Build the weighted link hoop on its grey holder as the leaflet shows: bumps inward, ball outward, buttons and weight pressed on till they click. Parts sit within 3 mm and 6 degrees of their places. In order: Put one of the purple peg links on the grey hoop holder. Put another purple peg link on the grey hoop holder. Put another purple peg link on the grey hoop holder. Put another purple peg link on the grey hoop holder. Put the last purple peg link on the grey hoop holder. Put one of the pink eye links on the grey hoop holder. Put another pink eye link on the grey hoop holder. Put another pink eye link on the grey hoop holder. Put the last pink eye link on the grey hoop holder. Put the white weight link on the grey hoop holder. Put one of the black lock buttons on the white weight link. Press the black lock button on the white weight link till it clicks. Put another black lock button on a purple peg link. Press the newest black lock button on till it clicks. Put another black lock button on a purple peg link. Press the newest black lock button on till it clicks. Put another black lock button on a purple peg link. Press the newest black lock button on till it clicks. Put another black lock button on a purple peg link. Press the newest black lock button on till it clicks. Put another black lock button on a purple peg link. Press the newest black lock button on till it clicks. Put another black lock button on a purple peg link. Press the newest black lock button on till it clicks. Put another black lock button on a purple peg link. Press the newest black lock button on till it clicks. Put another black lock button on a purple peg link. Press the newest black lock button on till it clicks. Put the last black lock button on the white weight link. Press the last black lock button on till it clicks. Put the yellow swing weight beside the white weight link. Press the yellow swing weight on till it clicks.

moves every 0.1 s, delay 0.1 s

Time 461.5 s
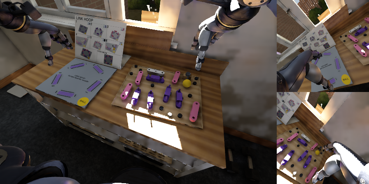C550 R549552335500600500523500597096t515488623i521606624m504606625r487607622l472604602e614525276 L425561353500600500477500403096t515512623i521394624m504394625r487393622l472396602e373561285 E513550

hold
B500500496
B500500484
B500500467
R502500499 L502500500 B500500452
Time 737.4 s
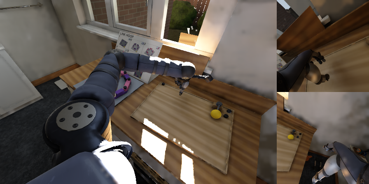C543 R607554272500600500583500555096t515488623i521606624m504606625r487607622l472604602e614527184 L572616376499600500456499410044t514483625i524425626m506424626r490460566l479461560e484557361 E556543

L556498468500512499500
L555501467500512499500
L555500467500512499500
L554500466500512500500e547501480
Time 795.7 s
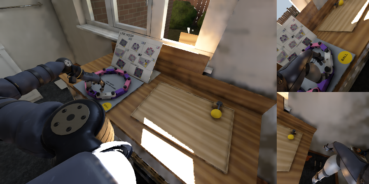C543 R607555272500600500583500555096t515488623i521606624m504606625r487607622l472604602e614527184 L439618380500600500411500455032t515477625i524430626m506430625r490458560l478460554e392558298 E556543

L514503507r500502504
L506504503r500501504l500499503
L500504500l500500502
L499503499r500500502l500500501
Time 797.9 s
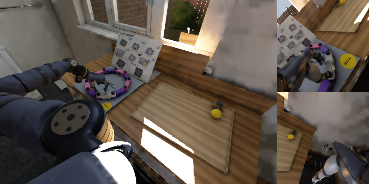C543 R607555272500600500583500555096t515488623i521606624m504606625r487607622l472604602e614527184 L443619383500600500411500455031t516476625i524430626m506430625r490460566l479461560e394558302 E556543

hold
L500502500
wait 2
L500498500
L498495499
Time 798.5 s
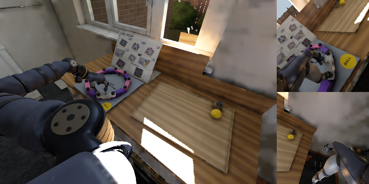C543 R607555272500600500583500556096t515488623i521606624m504606625r487607622l472604602e614527184 L444619383500600500411500455031t515476625i524430626m506430625r490460566l479461560e393558302 E556543

L490495495
L483498491
L487503493t500501500
L495507497
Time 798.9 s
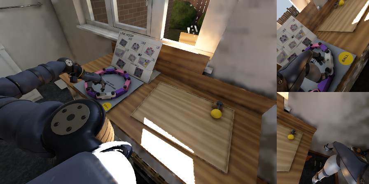C543 R607555272500600500583500556096t515488623i521606624m504606625r487607622l472604602e614527184 L439618380500600500411500455031t515476625i524430626m506430625r490460566l479461560e393558298 E556543

L499510500
L500510500
L501506500
L500502500
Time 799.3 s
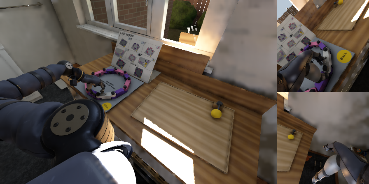C543 R607555272500600500583500556096t515488623i521606624m504606625r487607622l472604602e614527184 L439622380501600500411500455032t515477625i524430626m506430625r490460566l479461560e393559298 E556543

hold
hold
L500501500t500494500i500505500m500504500
Li500506500m500505500
Lt500494500i500506500m500505500
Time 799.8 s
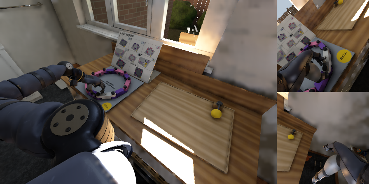C543 R607555272500600500583500556096t515488623i521606624m504606625r487607622l472604602e614527184 L438623380500600500411500455024t515472625i524434626m506433625r490460566l479461560e393560298 E556543

Lt500495500i500506500m500505500
Lt500500499i500506500m500505500
Li499506500m500505500
Lt500498500i499502500m500501500
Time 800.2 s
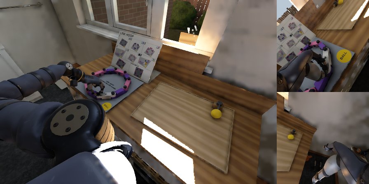C543 R607555272500600500583500555096t515488623i521606624m504606625r487607622l472604602e614527184 L438622380500600500411500455018t515471625i524439626m506438626r490460566l479461560e393560298 E556543

Lt501492499i499502499m500501499r500500499
Lt501486497i499503498m500502498r500500497l500500498
Lt501485496i499506498m500504498l501500497
Lt501487496i499507498r500500497
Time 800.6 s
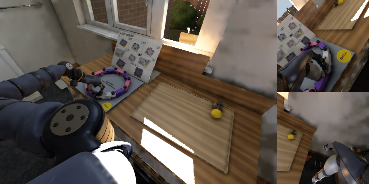C543 R607555272500600500583500555096t515488623i521606624m504606625r487607622l472604602e614527184 L438623380500600500411500455015t515469624i524439626m506439625r490460564l479461558e393560298 E556543

Lt501490497r500500497l501499497
Lt501492498i499505498m500504499r500500497
Lr500500497l500500498
Lt501491498r500500497l500500498
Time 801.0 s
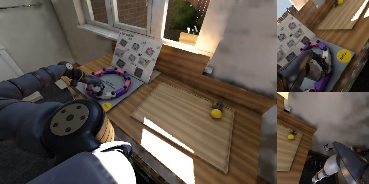C543 R607555272500600500583500555096t515488623i521606624m504606625r487607622l472604602e614527184 L438623380500600500411500455015t515469624i524439626m507439625r490460561l479460555e393560298 E556543

L500498500l500500498
L500497500
Lr500499499l500499499
hold
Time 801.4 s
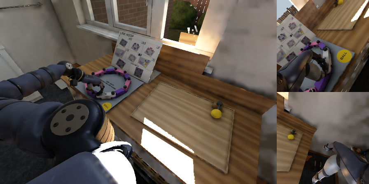C543 R607555272500600500583500555096t515488623i521606624m504606625r487607622l472604602e614527184 L438622380500600500411500455015t515469625i524439625m507439625r491459558l478459552e393559298 E556543

L500499499
Lr499499499l500499499
hold
hold
Lr500498499
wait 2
L500501500t501495499i500503499m500502499r500501500
L500502500t500501500i500501500m500501500
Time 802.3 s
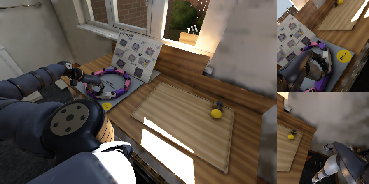C543 R607555272500600500583500556096t515488623i521606624m504606625r487607622l472604602e614527184 L438622380500600500411500455016t515469625i524439625m507439625r490457556l478458551e393559298 E556543

L501500500t500501500i500498500m500498500
L500496500t500502500i500497500m500497500
L500489500t500503500i500496500m500496500
L503483500t500507500i500492500m500492500r500501502l500501501
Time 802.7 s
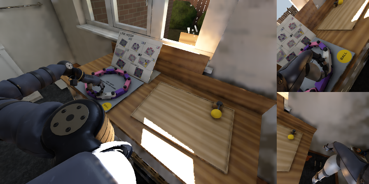C543 R607555272500600500583500556096t515488623i521606624m504606625r487607622l472604602e614527184 L438621380500600500411500455020t515472625i524437626m507436625r490458556l478458551e393559298 E556543

L519485504500499500500t500514500i500485500m500485500l500500503
L538492509500497500500t500520500i499479500m500479500r500501506l500501503e505493520
L553498513500496500500t500519500i499481500m500481500r500501504l501503504e508494528
L560500513500495500500t500512499l501502504
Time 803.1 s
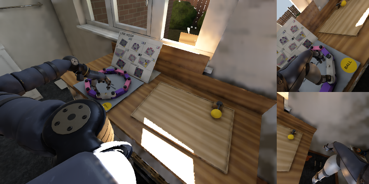C543 R607555272500600500583500555096t515488623i521606624m504606625r487607622l472604602e614527184 L449616383500600500412500452057t515489625i524417626m507417626r490460561l478460554e393556302 E556543

L563500511500494500500r500500502l501501503
L564499508501493500500r500500502
L565499506501493500500r500500502l500500502e522493541
L565499504500492500500r500500502e527498542
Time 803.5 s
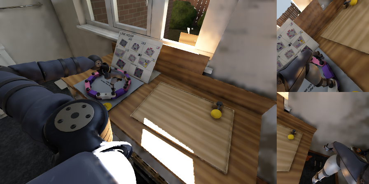C543 R607555272500600500583500555096t515488623i521606624m504606625r487607622l472604602e614527184 L479617387500600500417500444073t515497624i523410626m507409626r490460564l479461558e402551322 E556543

L565499502500490499500r500500502e529501541
L564500499500490500500e532504540
L565499497501489500500e537506541
L564500494500488500500
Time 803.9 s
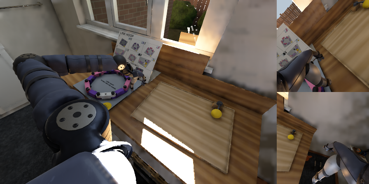C543 R607554272500600500583500555096t515488623i521606624m504606625r487607622l472604602e614527184 L507616387499600500426499433073t515497624i523410626m507409626r490460566l479461559e417552340 E556543

L564500492500487499500
L563500490501486499500
L563499486501485500500
L562499484500485500500
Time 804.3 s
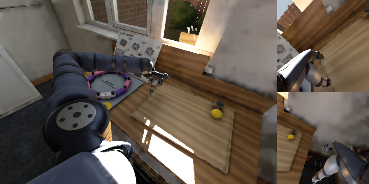C543 R607554272500600500583500555096t515488623i521606624m504606625r487607622l472604602e614527184 L534616382500600500441500419073t515497624i523410626m507409626r490460566l479461559e440555354 E556543

L562500481500485500500e569505522
L561500479500484500500e572503516
L560499476501483500500
L559500474500482500500
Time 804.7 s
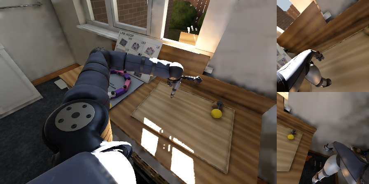C543 R607554272500600500583500555096t515488623i521606624m504606625r487607622l472604602e614526184 L557615375500600500459499409073t515497624i523410626m507409626r490460566l479461559e462556361 E556543

L558500471500482500500
L557500469500482500500
L555500467501481500500e576505477
L554500465501481500500e572503470
